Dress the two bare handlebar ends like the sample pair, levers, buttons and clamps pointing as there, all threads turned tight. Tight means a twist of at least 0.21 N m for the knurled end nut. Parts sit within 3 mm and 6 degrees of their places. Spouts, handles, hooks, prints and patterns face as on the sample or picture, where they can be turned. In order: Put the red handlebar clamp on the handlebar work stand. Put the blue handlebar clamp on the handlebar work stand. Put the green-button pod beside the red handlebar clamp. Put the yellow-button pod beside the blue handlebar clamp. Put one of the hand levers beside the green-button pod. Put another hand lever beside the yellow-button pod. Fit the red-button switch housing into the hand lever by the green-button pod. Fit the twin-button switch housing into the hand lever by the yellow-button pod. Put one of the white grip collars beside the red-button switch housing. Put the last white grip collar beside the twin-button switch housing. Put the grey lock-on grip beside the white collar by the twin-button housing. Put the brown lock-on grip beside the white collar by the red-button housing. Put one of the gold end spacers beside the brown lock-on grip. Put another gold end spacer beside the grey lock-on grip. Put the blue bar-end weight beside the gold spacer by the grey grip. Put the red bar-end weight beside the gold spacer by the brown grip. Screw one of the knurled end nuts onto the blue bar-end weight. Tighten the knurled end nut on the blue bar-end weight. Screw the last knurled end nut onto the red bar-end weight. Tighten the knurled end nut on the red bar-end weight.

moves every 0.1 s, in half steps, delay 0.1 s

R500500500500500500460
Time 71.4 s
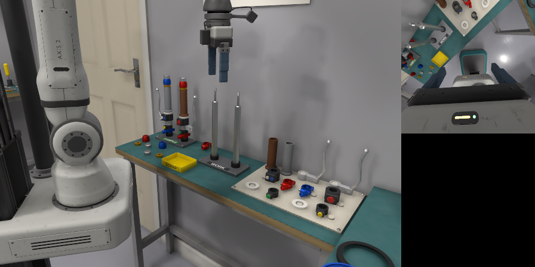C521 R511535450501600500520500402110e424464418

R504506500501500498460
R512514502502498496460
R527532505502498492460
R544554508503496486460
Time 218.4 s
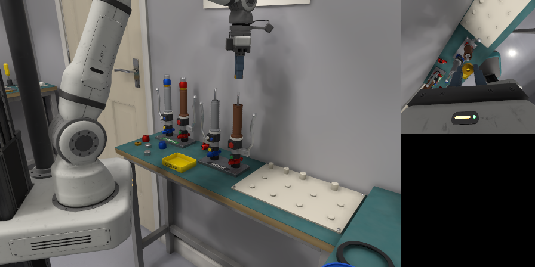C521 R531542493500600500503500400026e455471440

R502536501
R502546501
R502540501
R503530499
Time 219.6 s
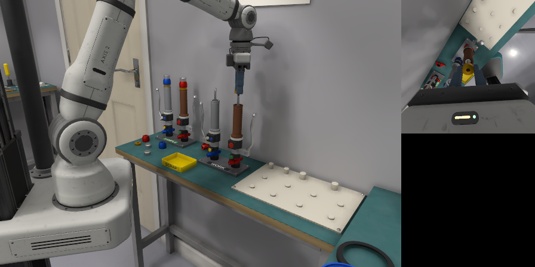C521 R532555493500600500502500400026e457473442

R500536500
R500544500
R500536500
R500524500
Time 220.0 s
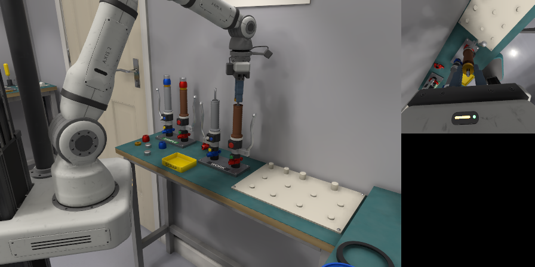C521 R531562493500600500502500400026e459473443

R500512500
hold
hold
hold
R500500500500500500512
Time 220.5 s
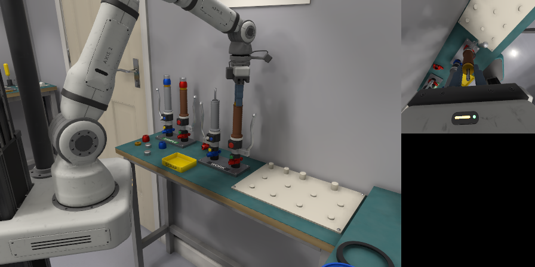C521 R531565493500600500502500400026e460474444

hold
hold
hold
R498498499
hold
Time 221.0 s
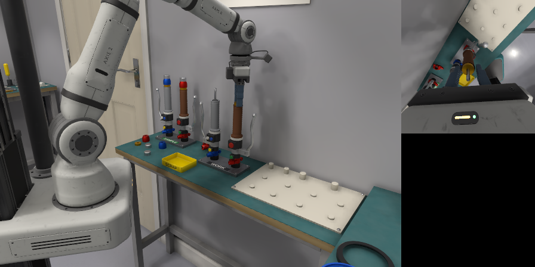C521 R532565493500600500502500400038e460474444

hold
R500500500
hold
R500494500
R500482500
R500464500
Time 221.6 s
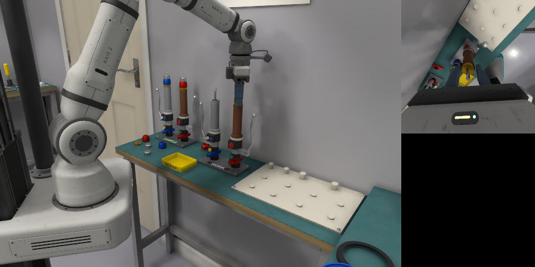C521 R531564493500600500502500400038e460474444

R500446500
R494442499500498500500
R484452500500494500500
R465476502496488503503
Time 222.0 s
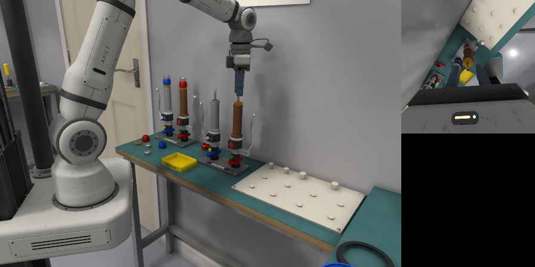C521 R531554493500600500503500400038e457472442

R442500503494478503500
R417524507491470504500
R401542515491466504500
R398554529494468503500
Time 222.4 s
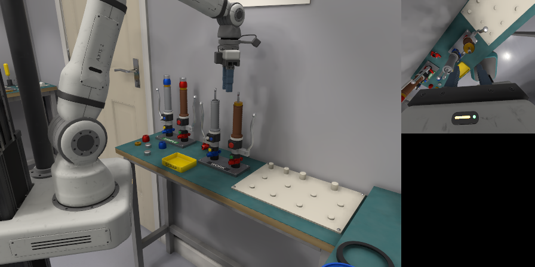C521 R519553494498600496518496402041e450470440

R402560543495472504500
R409562555498476504500
R415562565501478503500
R416562568503480504500
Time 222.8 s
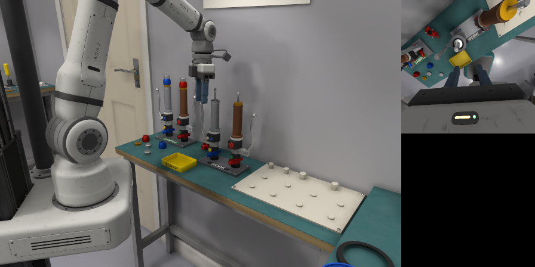C521 R498566503498600491539493408041e445469443

R414562567504480502500
R415562565502478501500
R414562563502476501500
R414564563504476502500
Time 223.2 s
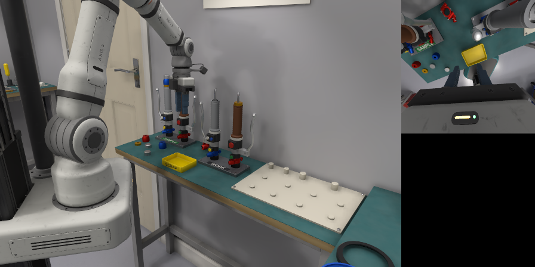C521 R480580517498600492553494415041e443472453

R414562563504478502500
R414562563504478502500
R415562565504478500500
R415562565506478501500
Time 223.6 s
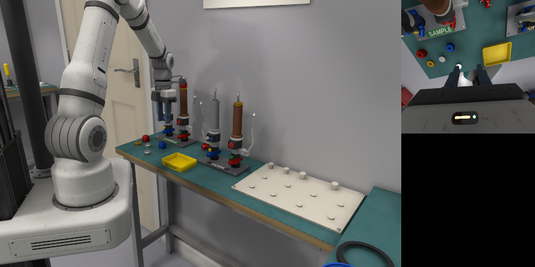C521 R461593531499600493567496426041e439477466

R413562564506478501500
R417560562506478501500
R420556559506480501500
R432548550506482501500
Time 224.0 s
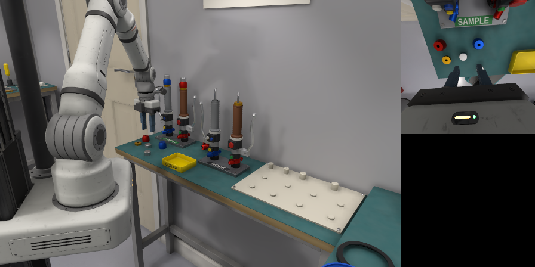C521 R442607545500600496579498438041e432485480

R450536539504486500500
R468522526504492500500
R483512514
R493504505502498501500
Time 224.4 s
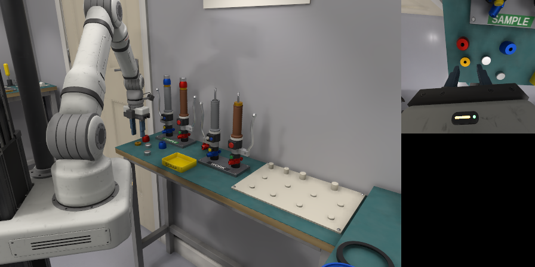C521 R430615553500600499585499447041e427491487

hold
R500500500
hold
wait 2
R500508500
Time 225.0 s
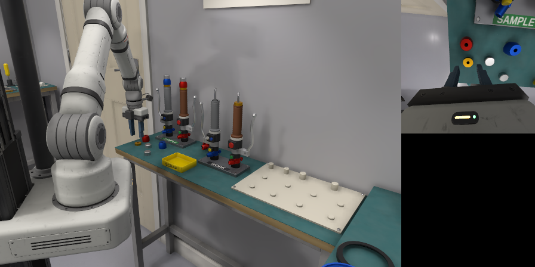C521 R429616554500600500585500447041e426492488

R500520500
R502536501
R502542501
R500536500
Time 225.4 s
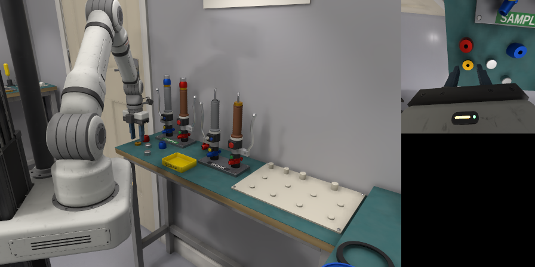C521 R430621554500600500585500447041e427494490

R500524500
R500512500
R500504500
hold
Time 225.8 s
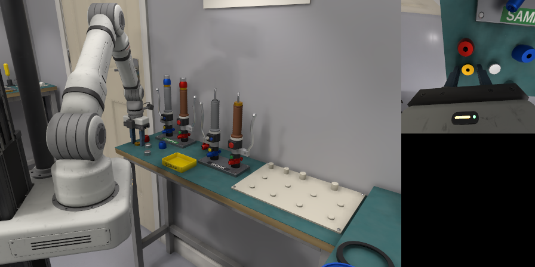C521 R430626554500600500585500447041e427497493

hold
R500500500500500500476
hold
hold
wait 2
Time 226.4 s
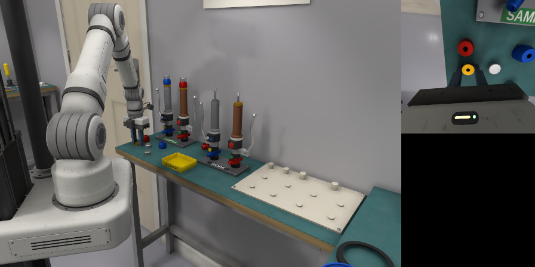C521 R430626554500600500585500447028e427497493

hold
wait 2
R500488500
R503472499
R514450494500504500500
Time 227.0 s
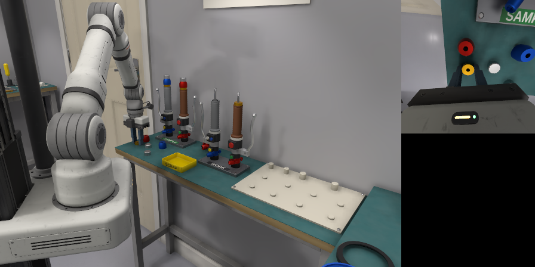C521 R430624554500600500585500447028e427497493

R530436487500508500500
R555424473499514502500
R575420461497518501500
R586418458498520499500
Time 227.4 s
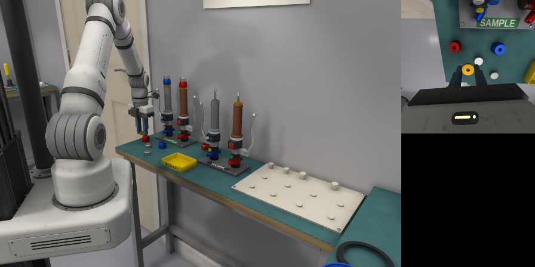C521 R438610550499600500581501441028e430489485

R587420456498522499500
R587420456500522500500
R589418457500522500500
R587418456498522499500
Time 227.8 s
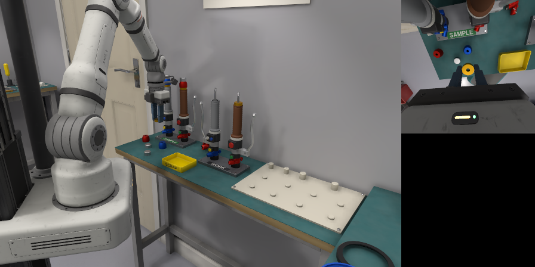C521 R458593540499600500570501429028e437479470

R586420455498522499500
R586422453498522499500
R589420453498522499500
R587420452500522500500
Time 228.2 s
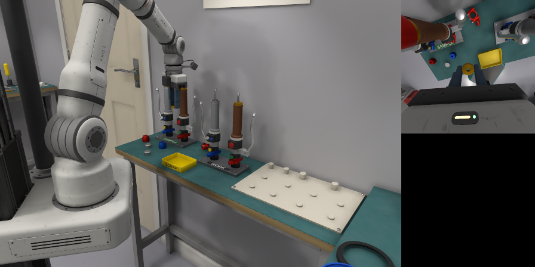C521 R476575530499600500557500418028e441473458

R586420453501522498500
R585420453499522497500
R585422453498522499500
R580426452498520499500
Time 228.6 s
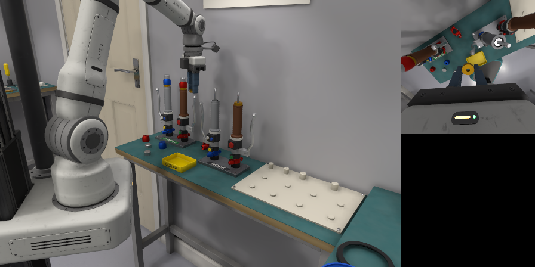C521 R495558520499600500543500410028e444470448

R574434456500518500500
R557448465500514500500
R541462474498510499500
R525476484499506497500
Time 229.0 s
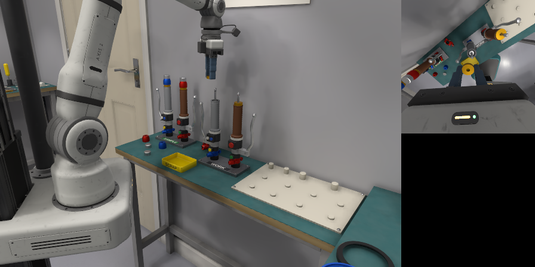C521 R509544511499600500531501405028e447470444

R513488493501504498500
R505496498500502500500
hold
R500500500
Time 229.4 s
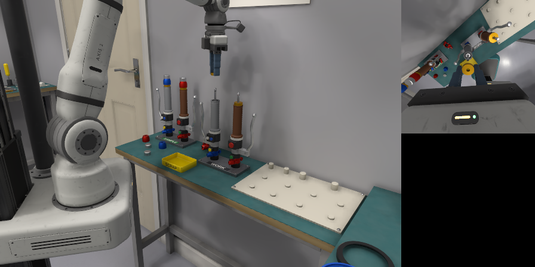C521 R512542509500600500529500404028e448470444

hold
hold
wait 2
R500508500
R500520500
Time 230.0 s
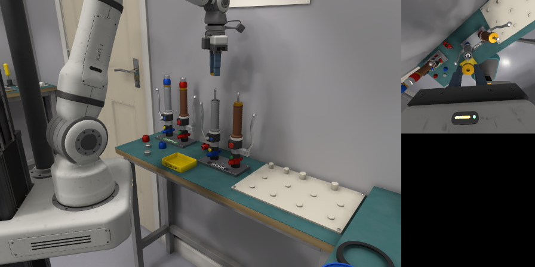C521 R512542509500600500529500404028e448470444

R502536501
R502546501
R502542501
R502530501
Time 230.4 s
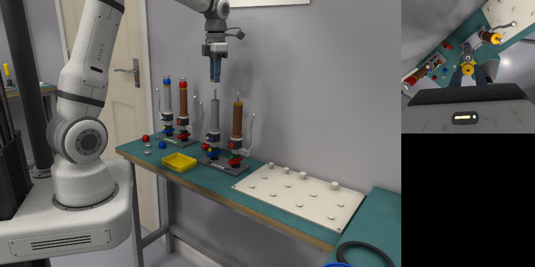C521 R512549510500600500529500404028e449471445

R501518498
R500512500
R500506500
hold
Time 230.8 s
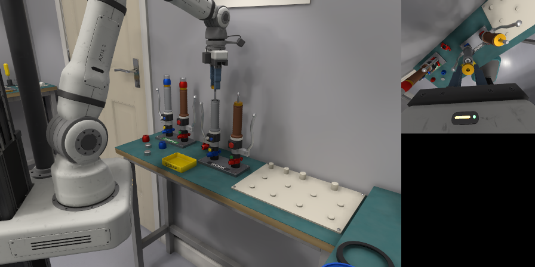C521 R513554510500600500529500404028e450471446

hold
R500508500
R500520500
R500536500
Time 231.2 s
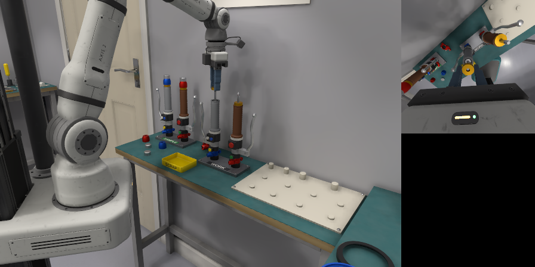C521 R513556510500600500529500404028e450471446

R498544499
R498538499
R500522500
R500510500
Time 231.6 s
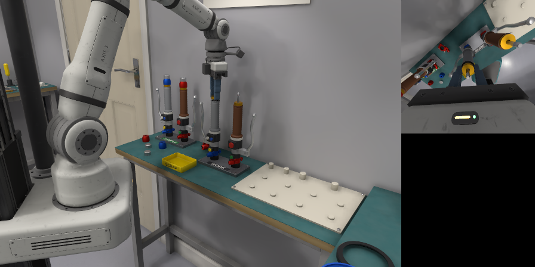C521 R512564510500600500529500404028e452472447

hold
R500500500
hold
R500500500500500500510
hold
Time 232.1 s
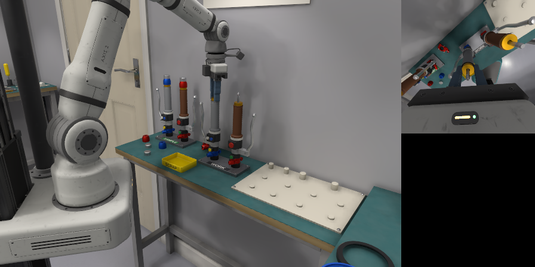C521 R513565510500600500529500404028e452472448

hold
hold
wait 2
R500486500
R500470500
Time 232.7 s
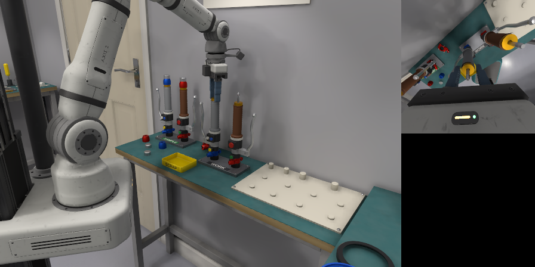C521 R513565510500600500529500404038e452472448

R500450500
R497436501
R486442504497498501500
R471460512495494504509
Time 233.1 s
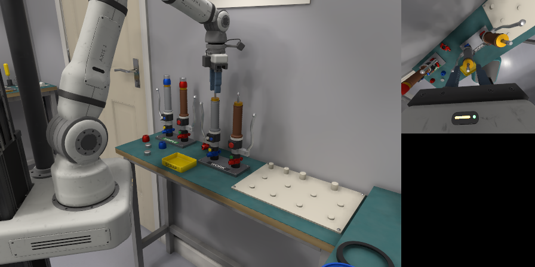C521 R513555510500600500529500404038e450471446

R447492526492488507500
R425522539486484509500
R414554547485478510500
R416576550488476509500
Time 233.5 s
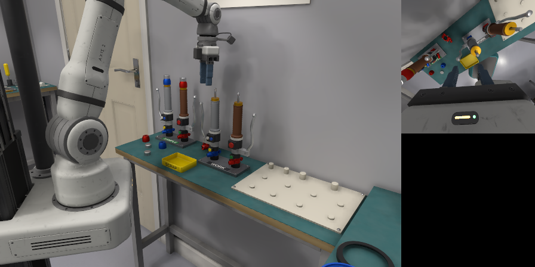C521 R502552515496600493536495407047e448471449

R419588549491476509500
R420592548493476508500
R422596544496478507500
R424598541500480504500
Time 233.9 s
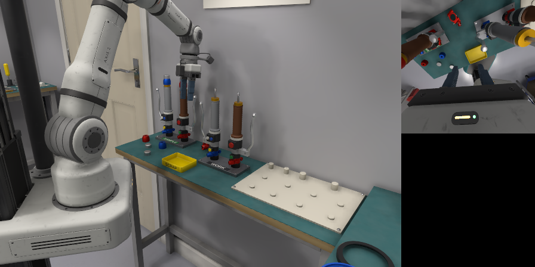C521 R484570526492598484553491416047e447476460

R428600541504480500500
R432600543511480497500
R440598547516482495500
R449592548519482494500
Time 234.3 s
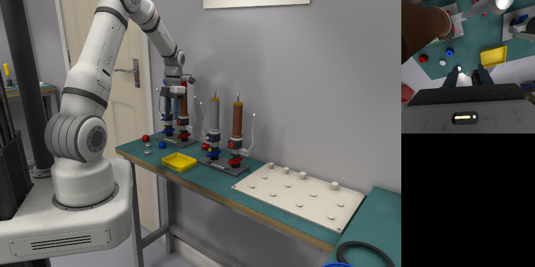C521 R468592535494599486566493425047e444482472

R462574541517484493500
R472554530516490495500
R483532518511494497500
R491516509505496498500
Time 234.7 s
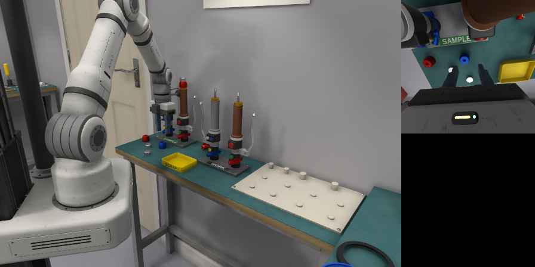C521 R459609544499600497573499432047e441487480

R496506503503498499500
R500502500
hold
hold
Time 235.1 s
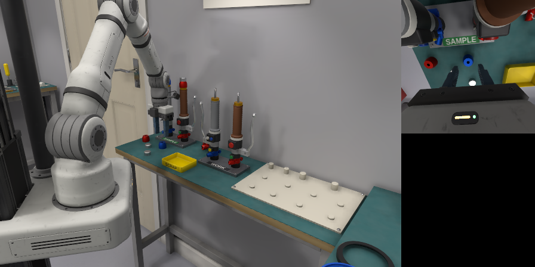C521 R458611545500600500575500434047e440488481

hold
R500506500
R500516500
R502534501
R503546499
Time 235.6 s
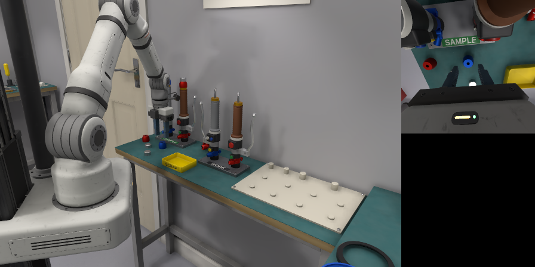C521 R458614545500600500575500434047e441488482

R503550499
R500544500
R500534500
R500522500
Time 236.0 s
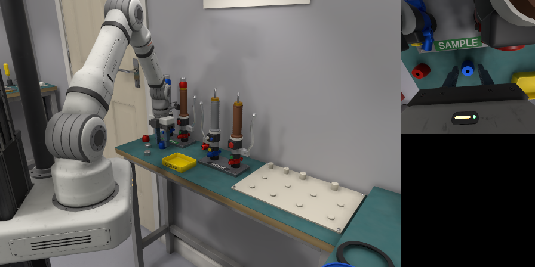C521 R458624545500600500575500434047e442493487

hold
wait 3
R500500500500500500476
hold
hold
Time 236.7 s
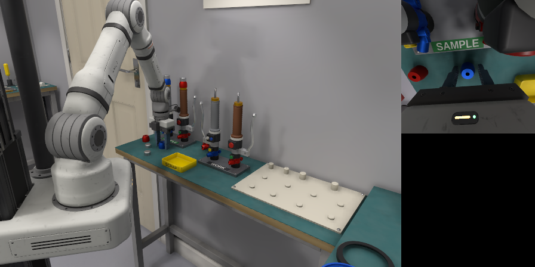C521 R458626545500600500575500434047e443495489

hold
hold
hold
hold
